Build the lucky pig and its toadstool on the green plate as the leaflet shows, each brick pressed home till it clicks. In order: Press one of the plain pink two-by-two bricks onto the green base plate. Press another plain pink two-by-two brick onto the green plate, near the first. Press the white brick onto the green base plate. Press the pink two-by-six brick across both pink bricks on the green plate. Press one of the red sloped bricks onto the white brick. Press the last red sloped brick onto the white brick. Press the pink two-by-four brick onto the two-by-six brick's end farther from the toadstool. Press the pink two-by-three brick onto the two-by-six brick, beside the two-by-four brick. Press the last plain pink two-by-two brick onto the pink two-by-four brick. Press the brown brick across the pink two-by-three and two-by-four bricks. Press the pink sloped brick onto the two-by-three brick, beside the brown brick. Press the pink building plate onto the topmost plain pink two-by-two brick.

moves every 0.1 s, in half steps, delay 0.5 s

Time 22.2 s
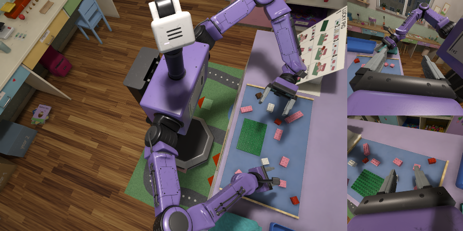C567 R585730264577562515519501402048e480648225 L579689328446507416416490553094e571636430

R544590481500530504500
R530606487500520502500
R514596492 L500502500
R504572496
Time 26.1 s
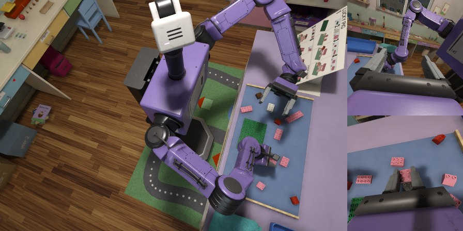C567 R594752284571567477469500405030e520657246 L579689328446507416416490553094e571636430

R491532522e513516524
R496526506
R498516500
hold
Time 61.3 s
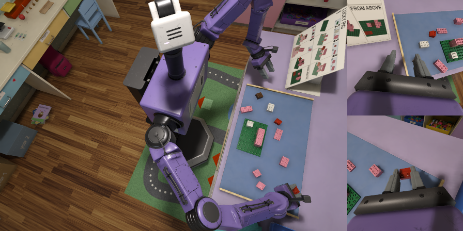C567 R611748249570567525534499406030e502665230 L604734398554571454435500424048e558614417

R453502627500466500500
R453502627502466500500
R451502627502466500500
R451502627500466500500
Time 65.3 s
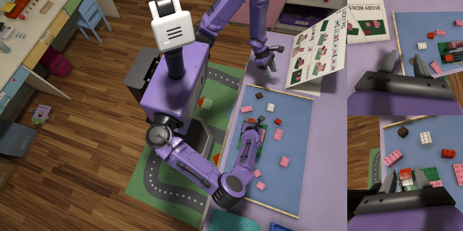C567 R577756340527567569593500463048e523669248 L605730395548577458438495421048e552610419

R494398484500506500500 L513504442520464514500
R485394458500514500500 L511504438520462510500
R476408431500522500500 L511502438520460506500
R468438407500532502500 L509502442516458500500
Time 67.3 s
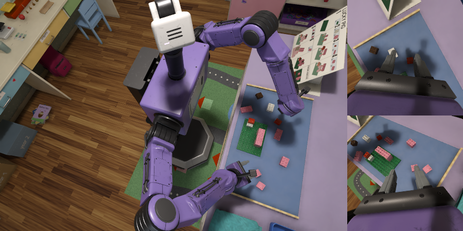C567 R558729269567569527537501407048e473628232 L615731346537587533555509417048e553623371

R465532451498522502500e524484511 L502576500e528562503
R481526478498512502500 L502542502
R490516488
hold
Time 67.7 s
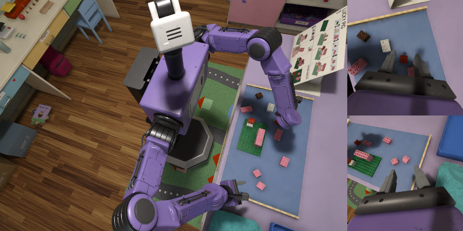C567 R549730246571570509512501401048e460627233 L616744341537584540572501430048e561636367

hold
L500502500
L500506500
L500520500
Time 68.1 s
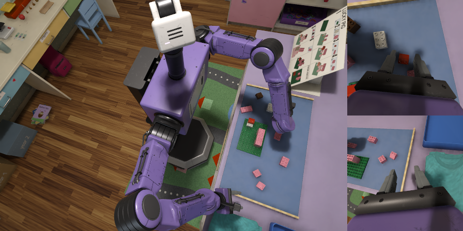C567 R544734238571570499499500400048e462623236 L616757340536584541574500433048e567650367

L500534502500502500500
L500536502
L502528502
L500518500
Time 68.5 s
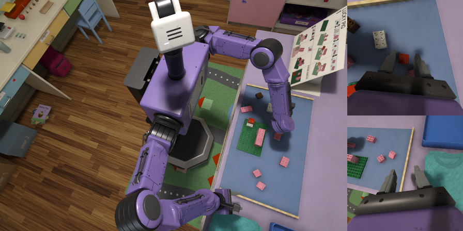C567 R543735237571571499498500400048e463623236 L616757340537584540574500433048e567650367

hold
hold
L500502500500500500460
L500502502500500500460
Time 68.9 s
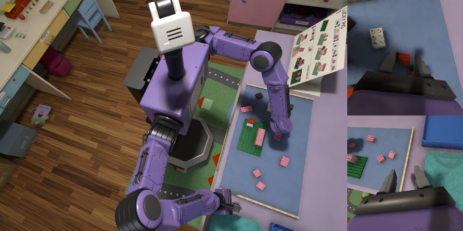C567 R543735237571571499498500400048e463623236 L616762340537584540573500432048e567653366

L500502502500500500469
hold
L500502500
hold
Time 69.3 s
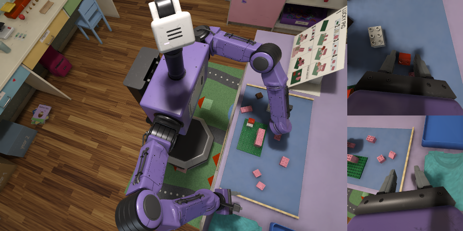C567 R543735237571571499498500400048e463623236 L616763340537584540573500432048e568655366

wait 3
L500476500
L498450500500502500500
L494424498500514500500
L488420498500526500500
L484440496500538500500
L480468494500542500500e480442514
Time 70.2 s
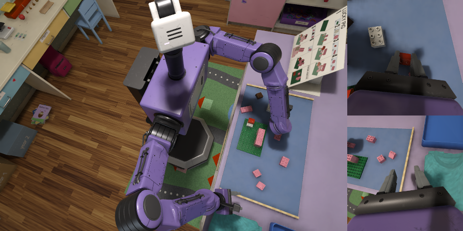C567 R543735237571571499498500400048e463623236 L616763340537584540573500432030e568655366

L478492493500544500500e482458508
L480500494500546500500e484464506
L480502494500546500500e486468508
L478502493500546502500
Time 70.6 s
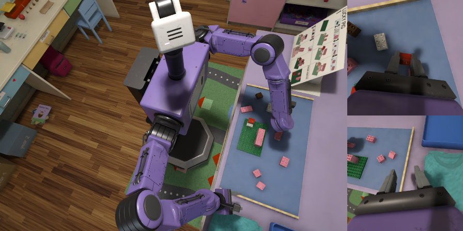C567 R543735237571571499498500400048e463623236 L616754340539584538570500428030e566644369

L478502491500546500500
L478502491500546500500
L476502493500544500500
L476502493500544500500
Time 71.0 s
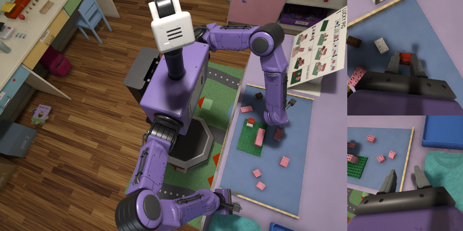C567 R543735237571571499498500400048e463623236 L612747339549584524545500411030e563635371

L476502493500546500500
L476502491500546500500
L476502493500546502500e498484518
L476504493500546500500
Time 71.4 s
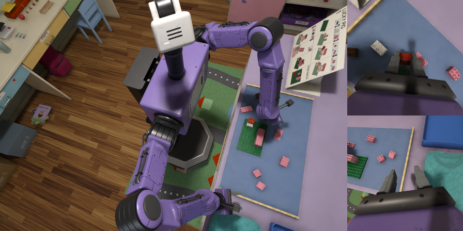C567 R543735237571571499498500400048e463623236 L608747337554584509517500401030e561630372

L476502493500546500500
L476502491498546500500
L476502491498544500500
L474504493500546500500
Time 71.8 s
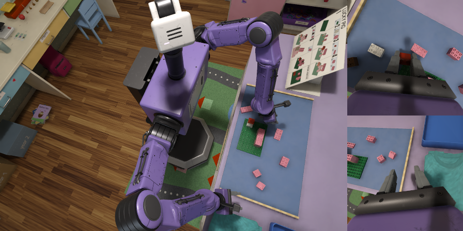C567 R543735237571571499498500400048e463623236 L604747336554584494488500401030e559627375

L474504493500546500500
L474502493500546500500
L474502493500546500500
L474502495500546500500
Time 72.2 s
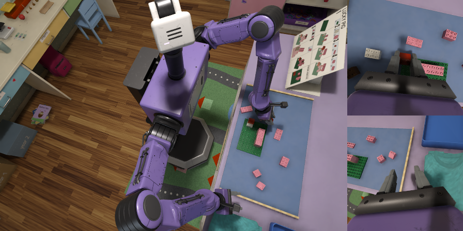C567 R543735237571571499498500400048e463623236 L600747335551584480464500407030e561625380

L474502495500546502500
L472502495500544502500
L472502493498544500500
L472502493498546500500
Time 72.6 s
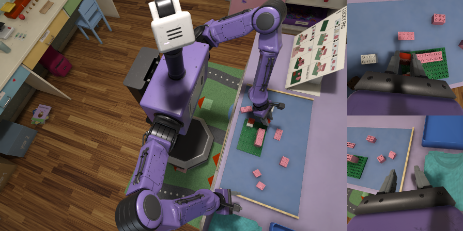C567 R543735237571571499498500400048e463623236 L595747334543584467438500421030e566626388

L474502495500546500500
L474502495500546500500
L472502497500546500500
L472502495500546500500
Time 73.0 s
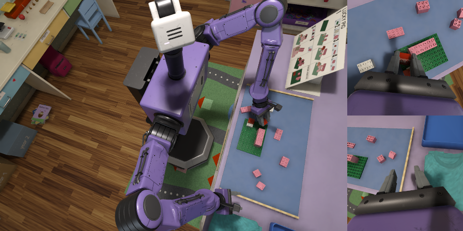C567 R543735237571571499498500400048e463623236 L590747332530584455416500445030e569627396

L472502497500546500500
L472502497500546502500
L472502497500546502500
L472502497500546500500
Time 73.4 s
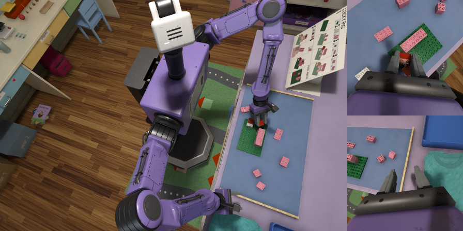C567 R543735237571571499498500400048e463623236 L585747331516584448404500471030e571630403

L474506497500546500500
L474512497500542500500e514528514
L482524498500530500500e516534508
L490534500500518500500e514532500
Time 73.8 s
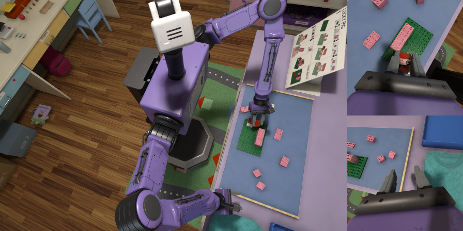C567 R543735237571571499498500400048e463623236 L579747331500584445400500500030e573633408

L496536502
L498530500
hold
hold
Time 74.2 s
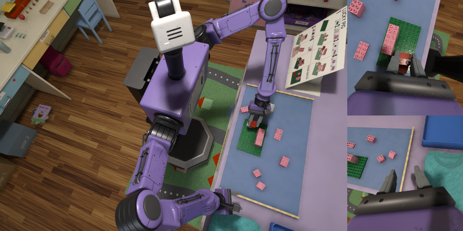C567 R543735237571571499498500400048e463623236 L574748330484584448404500529030e575637410

hold
hold
L502504504
L504506506
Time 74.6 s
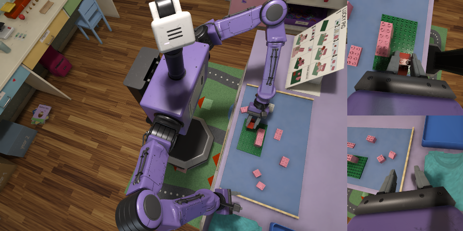C567 R543735237571571499498500400048e463623236 L573753330480584449407500537030e578642410

L504508506
L502508504
L500510502
L500512500
L500512500
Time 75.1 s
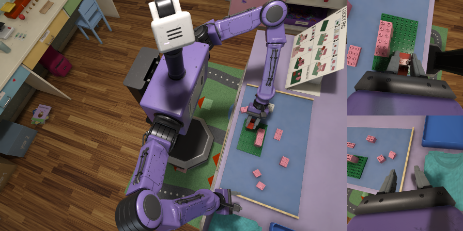C567 R543735237571571499498500400048e463623236 L573754330480584449407500536030e578643410

L500512500502502500500
L500514500
L500518500
hold
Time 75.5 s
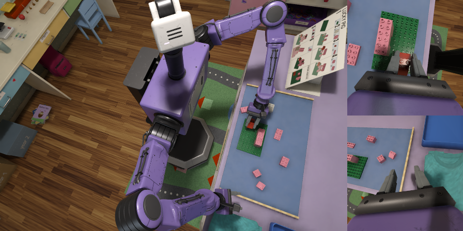C567 R543735237571571499498500400048e463623236 L573755331480584449407500536030e578644410

hold
hold
L500508500
R502502500 L500502500500500500518
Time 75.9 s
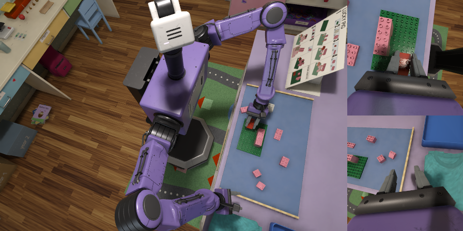C567 R543734237571571498498500400048e463623236 L573757331480584450407500537030e579645409

hold
hold
hold
L498498500
